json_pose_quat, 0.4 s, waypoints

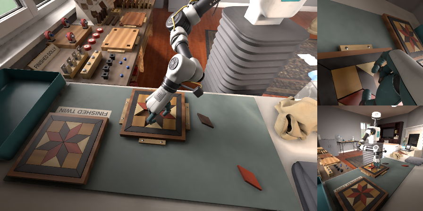R 418 -565 34, 0 0 -100, 57 -82 0, 23, tips 17 20 107, 17 72 108, 6 45 63, -10 42 56, -22 42 51. Base. Camera 759 -602 538, -63 6 -77, 8 100 1
{"arm": {"position": [0.418, -0.565, 0.034], "rotation": [0.000, -0.955, -0.296, -0.001], "gripper": 0.023, "thumb": [0.017, 0.020, 0.107], "index": [0.017, 0.072, 0.108], "middle": [0.006, 0.045, 0.063], "ring": [-0.010, 0.042, 0.056], "little": [-0.022, 0.042, 0.051]}, "base": [0.000, 0.000, 0.000]}

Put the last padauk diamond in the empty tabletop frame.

{"arm": {"position": [0.498, -0.472, 0.046], "rotation": [0.002, -0.939, -0.345, -0.001], "thumb": [0.016, 0.020, 0.107], "index": [0.016, 0.074, 0.107], "middle": [0.006, 0.043, 0.074], "ring": [-0.010, 0.040, 0.063], "little": [-0.021, 0.039, 0.059]}}
